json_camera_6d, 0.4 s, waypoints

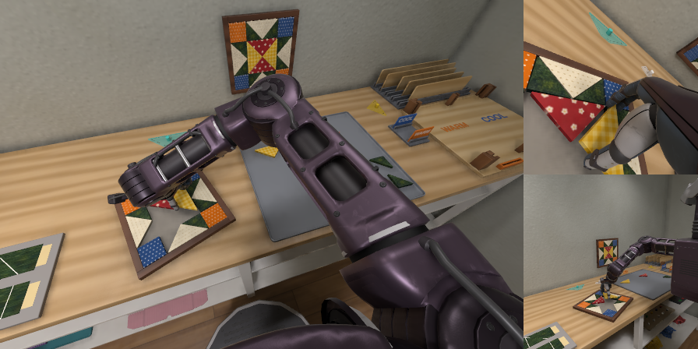R -228 53 563, 0 62 78, -8 -78 62, 65, tips 12 0 105, 20 76 105, 5 80 105, -9 34 53, -18 33 48. Base. Head -17 52. Camera 518, 0 -62 -78
{"arm": {"position": [-0.228, 0.053, 0.563], "rotation": [-0.997, 0.066, -0.049, -0.083, -0.781, 0.619], "gripper": 0.065, "thumb": [0.012, 0.000, 0.105], "index": [0.020, 0.076, 0.105], "middle": [0.005, 0.080, 0.105], "ring": [-0.009, 0.034, 0.053], "little": [-0.018, 0.033, 0.048]}, "base": [0.000, 0.000, 0.000], "head": [-0.299, 0.900]}

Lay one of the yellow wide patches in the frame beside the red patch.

{"arm": {"position": [-0.228, 0.059, 0.569], "rotation": [-0.996, 0.072, -0.055, -0.091, -0.780, 0.619], "gripper": 0.051, "thumb": [0.012, 0.002, 0.104], "index": [0.020, 0.075, 0.106], "middle": [0.005, 0.078, 0.105], "ring": [-0.009, 0.034, 0.053], "little": [-0.018, 0.033, 0.048]}, "base": [0.000, 0.000, 0.000], "head": [-0.299, 0.900]}
